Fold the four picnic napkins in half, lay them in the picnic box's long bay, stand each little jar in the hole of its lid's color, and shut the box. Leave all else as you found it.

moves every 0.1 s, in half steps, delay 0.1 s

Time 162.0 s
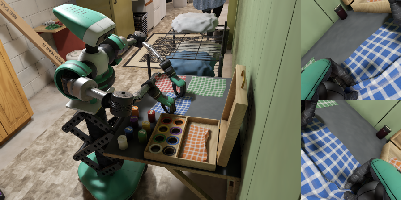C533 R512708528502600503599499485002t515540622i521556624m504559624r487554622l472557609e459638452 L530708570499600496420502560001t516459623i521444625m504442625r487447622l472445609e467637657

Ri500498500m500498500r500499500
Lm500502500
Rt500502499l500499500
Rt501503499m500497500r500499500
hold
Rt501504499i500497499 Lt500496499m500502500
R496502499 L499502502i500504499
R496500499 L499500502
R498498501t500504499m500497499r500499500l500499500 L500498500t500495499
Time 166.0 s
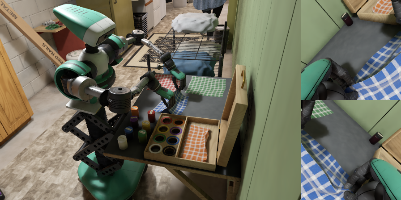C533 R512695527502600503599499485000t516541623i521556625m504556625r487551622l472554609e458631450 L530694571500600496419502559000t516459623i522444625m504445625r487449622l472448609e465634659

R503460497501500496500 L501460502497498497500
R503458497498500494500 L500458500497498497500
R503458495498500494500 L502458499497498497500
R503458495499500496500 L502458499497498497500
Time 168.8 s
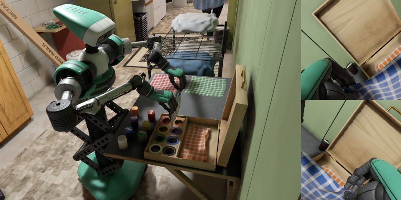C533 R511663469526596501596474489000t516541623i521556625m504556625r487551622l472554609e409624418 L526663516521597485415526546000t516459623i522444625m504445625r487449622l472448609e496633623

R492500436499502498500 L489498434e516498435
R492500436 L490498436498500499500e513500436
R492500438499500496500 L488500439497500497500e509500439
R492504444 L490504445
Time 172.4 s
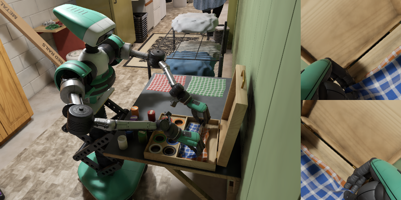C533 R538698437526597500596474488000t516541623i521556625m504556625r487551622l472554609e423633422 L553698484522596485414526544000t516459623i522444625m504445625r487449622l472448609e498646585

R506504498 L506504498
L502502499500500500500
hold
R500500500
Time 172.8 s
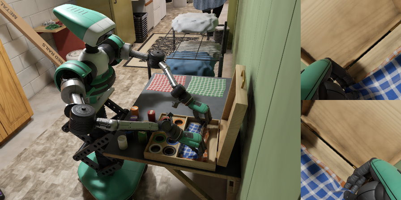C533 R540699437526597500596474488000t516541623i521556625m504556625r487551622l472554609e425633422 L554699483521596485414526544000t516459623i522444625m504445625r487449622l472448609e498646583

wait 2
R502500499 L502500501
R506502498 L504502501
R510504497 L506504498
R512504497 L508504498
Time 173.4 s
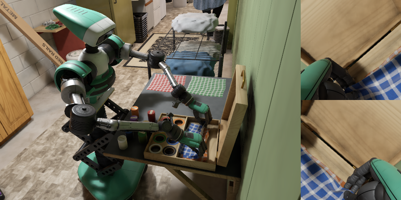C533 R540700437526597500596474488000t516541623i521556625m504556625r487551622l472554609e425634423 L554700483521596485414526544000t516459623i522444625m504445625r487449622l472448609e498646583

R513504496 L510504497
R513506496 L510504497
R512506497 L510506497
R512506497 L510506497
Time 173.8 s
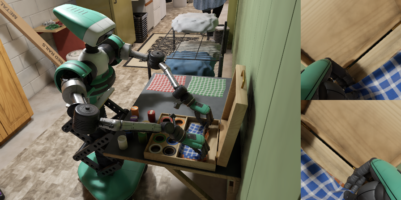C533 R543701436526597500596474488000t516541623i521556625m504556625r487551622l472554609e428634424 L556701483521597485414526544000t516459623i522444625m504445625r487449622l472448609e497647582

R513506496 L510504497
R513506494 L508504498
R510504497 L506504498
R506502498 L504502499
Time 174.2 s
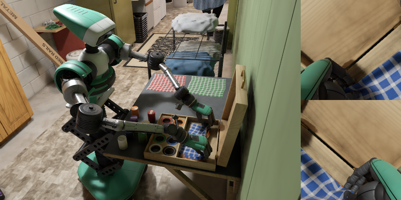C533 R546703435526597500596474488000t516541623i521556625m504556625r487551622l472554609e431635425 L558702482521597485414526544000t516459623i522444625m504445625r487449622l472448609e497647580

R504500499
L502500501
hold
hold
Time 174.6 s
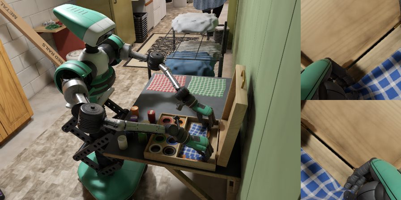C533 R547703435526597500596474488000t516541623i521556625m504556625r487551622l472554609e432635426 L559703482521597485414526544000t516459623i522444625m504445625r487449622l472448609e496648579

R500500500499500498500 L500498500499500498500
R500498500501500496500 L500498500499500496500t500496499i499504499m500501500r500498500l500498500
R500498500500500494500t500503499i499498499m500499499r500502500l500501500 L502498499498500494500t500502500i499500500m500498500r500495500l500495500
R502498499500500492500t500497501i499502500m500502500r500507500l500506500 L502498499496500493500t499506501i500497500m500496500r500492500l500493500
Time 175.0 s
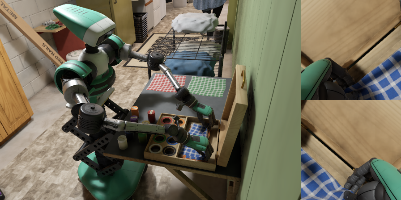C533 R547703435527596500596473488000t516541623i521556625m504556625r487551622l472554609e431635426 L559702482523596485414527544000t516459623i521444625m504445625r487449622l472447609e496648579

R502498499500500492500t499492501i500505500m500505500r500507499l500507500 L502498499496500493500t499508501i500494500m500494500r500492500l500494500
R502496499498500492500t499492502m500504501r500507500l500506500 L502498499496500493500t499505501i500496500m500497500r500495500l500495500
R504496499497500490500t500492501i500506501m500506501r500508500l500507500 L503498497496500493500t500506500i500495500m500495500r500494500l500493500
R504498499499500490500i500503500m500503500r500505500 L504498499495500491500t500503500i500498500m500498500r500497500l500496500
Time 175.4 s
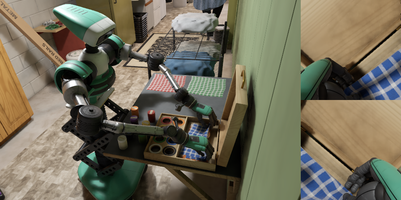C533 R548702435532595500594468488010t515535624i521560625m504560625r487558621l472561609e430637425 L560702482528594482416533543011t515466624i521440625m504440625r487440621l472440609e496649580

R506500498499500490500t500496500i500503500m500503500r500504500l500505500 L506498498495500491500t500504500i500496500m500496500r500496500l500495500
R508498500499500488500t500498500m500502500 L510500497495500489500i500498500
R510500499498500486500 L513500496494500487500
R510500497498500486500 L513500496492500488500e497506497
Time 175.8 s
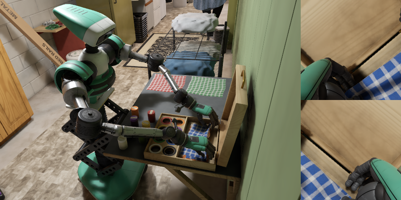C533 R549702434540592499591460489019t515530624i521564625m504564625r487564621l472567609e428641425 L562702481534592479418540542019t515470624i521436625m504436625r487436621l472434609e496650581

R512498497498500486500 L513500496492500488500e497506497
R510496497498500486500 L513498496495500489500
R503490497 L506490500498500492500
R499478498e491506496 L502478501
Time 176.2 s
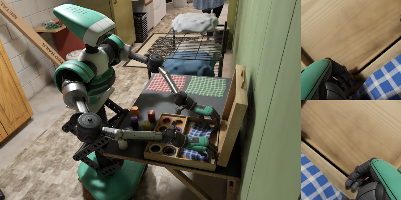C533 R552702434549587497587451489019t515529624i521564625m504564625r487564621l472567609e427648426 L565702480542587475422549540019t515471624i521436625m504436625r488436621l472433609e495652580

R496470501501500502500e490494493 L498470501501500502500
R491468505501500504500i500501500r500501500e491488492 L492466502502500506500i500499500r500499500
R487460506502500506500 L487462504502500508500
R482458511501500510500t500498500i500502500m500502500r500502500l500502500 L482460509505500509500t500502500i500498500m500498500r500498500l500499500
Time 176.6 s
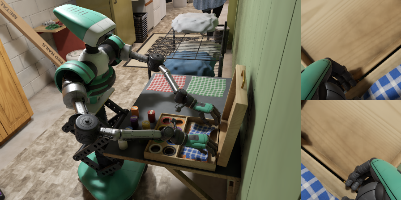C533 R551697434548587497587452489020t515529624i521564625m504564625r487565621l472567609e425647425 L565696480541587475422548540020t515471624i521436625m504435625r487435621l472433609e497650582

R474456518502500514500 L473458516508500512500
R467454524503500518500t500497500i500502500m500503500r500502500l500502500 L469452522509500516500t500503500i500498500m500498500r500498500l500497500
R462454526502500520500 L464452525509500518500e512460528
R460452528502500522500t500498500i500502500m500502500r500503500l500502500 L464452525509500518500t501502500i500498500m500498500r500498500l500497500e510458526
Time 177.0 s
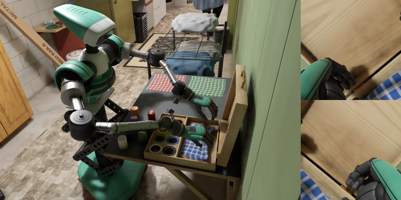C533 R546688437540592499591460488024t515527624i521566625m504567625r487567622l472569609e422639422 L559688483534592479418540542024t514473624i521434625m504434625r487433621l472432609e499644586

R461452530502500522500i500502500r500502500 L463452523509500518500i500498500r500498500
R464452527502500520500t500498500i500502500m500502500r500502500l501502500 L465452523509500518500t500502500i500498500m500498500r500498500
R471462523503500516500m500501500 L470462519509500516500
R480472516501498512500l500501500 L479472514506500513500t500501500
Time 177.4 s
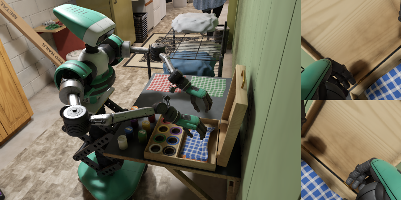C533 R537678443526596500596474488028t515525624i521569625m504569625r487569622l472571609e419633420 L551678489522596485414527544028t515475624i521431625m504432625r487431621l472429609e500636591

R490486507 L488484508
R496494501501500504500
hold
hold
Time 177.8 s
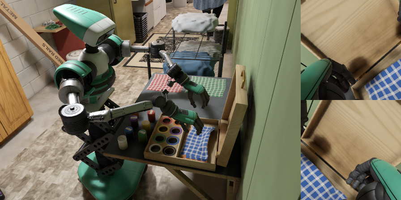C533 R534674445521598501597480488029t515524624i521569625m504569625r487570622l472572609e419631420 L548674491517598487413521545029t515475624i521431625m504431625r487430621l472429609e501634593

B500501500
B500507500
B500518500
R502498506 B500532500
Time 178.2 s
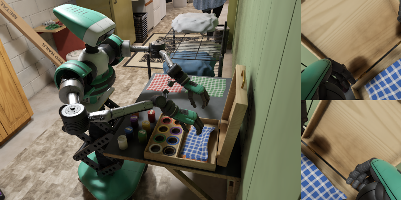C533 R534675445520598501597480488030t515524624i521569625m504569625r487570622l472572609e419631421 L548674491517598488413521545029t515475624i521431625m504431625r487430621l472429609e501634594

B500544500
B499553500
B499558500
B500561500
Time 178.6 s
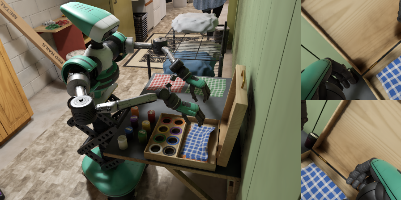C533 R539675462520598501597480488030t515524624i521569625m504569625r487570622l472572609e424631438 L553674508517598488413521545029t515475624i521431625m504431625r487430621l472429609e506634610

B500560500
B500557500
B500550501
B500540500
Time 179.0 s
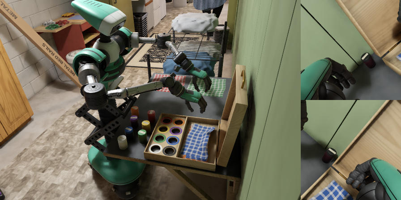C533 R546674487520598501597480488030t515524624i521569625m504569625r487570622l472572609e431631462 L560674532517598487413521545029t515475624i521431625m504431625r487430621l472429609e512634634

B499528500
B500514500
hold
hold
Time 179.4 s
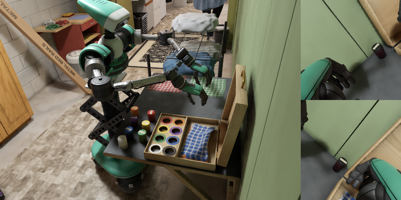C533 R549674500520598501597480488030t515524624i521569625m504569625r487570622l472572609e435631474 L563674545517598487413521545029t515475624i521431625m504431625r487430621l472429609e516634646

hold
hold
hold
hold
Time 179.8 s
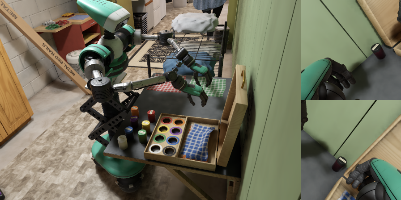C533 R549675498520598501597480488030t515524624i521569625m504569625r487570622l472572609e435631474 L563674544517598487413521545029t515475624i521431625m504431625r487430621l472429609e516634646

hold
R502502508 L502500508m500499500l500499500
R506502521t500499500i500502500m500501500r500501500l500502500 L506502521t500502500i500498500m500498500r500498500l500498500
R512504540501500502500 L514506542501502502500
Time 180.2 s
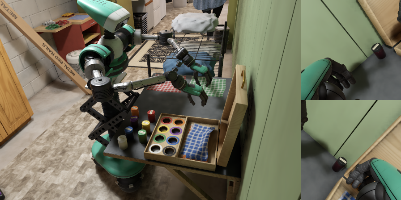C533 R549675499520598501597480488030t515524624i521569625m504569625r487570622l472572609e435631474 L563674545517598487413521545030t515475624i521431625m504431625r487430621l472429609e516634647

R517506558499500504500t500497500i500503500m500503500r500503500l500503500 L521508557501504504500t500503500i500497500m500498500r500497500l500497500
R523510572499500504500r500502500 L525510572504504505500
R525510580501500504500t500497500i500502500m500503500r500503500l500502500 L528510581504504505500t500503500i500498500m500498500r500498500l500497500e494498566
R526512584502500506500 L529510585t500502500m500498500e491494569
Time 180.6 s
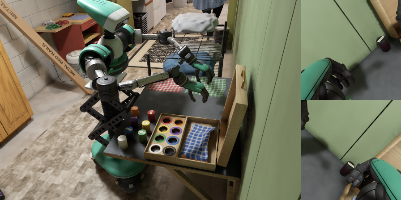C533 R553676510518598501598482488034t515522624i521572625m504572625r487572622l472575609e442631477 L567676556514598488413518547035t515478624i521428625m504428625r487427622l472426609e516635656

R526512584500500506500t500497500i500502500m500502500r500502500l500502500 L529510585501504504500t500502500i500498500m500497500r500498500l500498500
R526510584499498504500r500502500 L529512585504504505500t500502500r500498500
R526510584501498504500t501498500i500502500m500502500r500502500l500502500 L529514585504504505500t500502500i500498500m500498500r500498500l500498500
R526512584501500504500t501498500i500502500m500502500r500502500l500502500 L529512585504504505500t500502500i500498500m500498500r500498500
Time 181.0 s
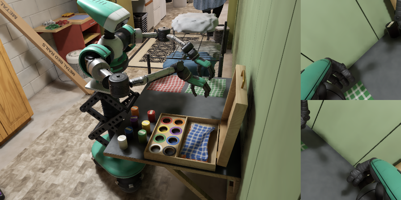C533 R558679528514599502598486488039t514519624i521574625m504574625r487575622l472577609e455633484 L573679574511599490414515549040t515480624i521426625m504425625r487425622l472423609e513635670

R526512584499500504500t500498500i500502500m500503500r500502500l500503500 L531512585502504506500t500503500i500497500m500498500r500498500l500498500
R526510584499500504500t500497500i500502500r500502500 L531510585502504506500m500498500r500498500l500498500
R526510584501500504500i500502500m500502500r500502500l501502500 L529512585504502505500t500502500i500498500m500498500r500498500l500497500e481494541
R525512585501500504500t500497500i500503500m500502500r500502500l501502500 L529512585503502503500t501502500i500498500m500498500r500497500e482492539
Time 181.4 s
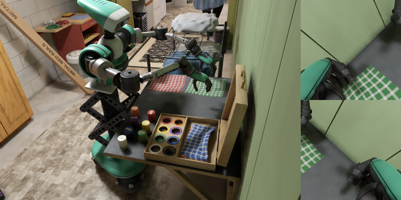C533 R564681546510599502599490488044t515517624i521576625m504577625r487577622l472579609e467634494 L579681592507599491415511552045t514483624i521423625m504423625r487423622l472421609e509636681

R525512585501500504500r500502500l500502500 L529512585503504503500t501502500i500498500m500498500l500498500
R526512584501500504500t500498500i500503500m500502500r500503500l500502500 L529512585504504505500t500503500i500498500m500498500r500497500l500498500
R528510581501500504500t500498500m500502500l500502500 L530508583504504505500i500498500m500498500
R524510574501500504500t500498500i500502500m500502500r500502500l500502500 L526510576t500502500i500498500m500498500r500498500l500498500
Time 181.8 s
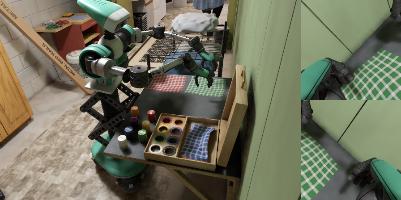C533 R569684564507600503599493488050t515514624i521579625m504579625r487580622l472582610e476635508 L585684610504600494417507555050t515485624i521421625m504421625r487420622l472418609e505635689

R518508563t500498500m500502500r500502500l500502500 L521510565503502503500t500502500i500498500m500498500
R513504546501500502500 L515506546
R508502529 L510502528501502502500
R503500512 L504502513
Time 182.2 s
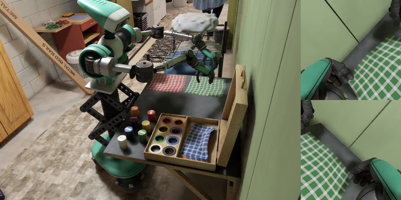C533 R573686577504600504599496488054t515512624i521581625m504582625r487582622l472584609e482635522 L590686623501600495417504556054t515488624i521419625m504418625r487418622l472416609e503636692

R501500502
hold
hold
R500508500 L500506500
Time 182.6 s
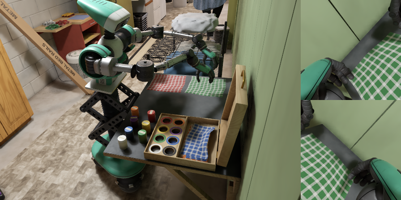C533 R574686579504600504599497488054t515512624i521581625m504582625r487582622l472585609e482635523 L590687625501600495418504557055t515488624i521418625m504418625r487418622l472416609e502636692

R500518500 L499518498
R499534498498498501500 L501532498
R501544496l500499500 L501542496
R501548496 L501548498e502508493
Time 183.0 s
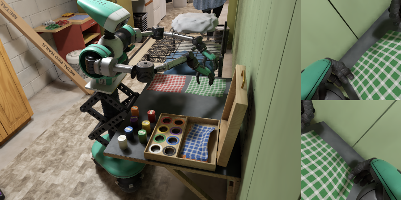C533 R574692579504600503599497489054t515512624i521581625m504582625r487582622l472585609e482637524 L591691625501600495418503557055t515488624i521418625m504418625r487418622l472416609e502637692

R499548496 L501548498
R499546496 L501542496
R499542496 L499542496502498499500
R501530498 L500530500
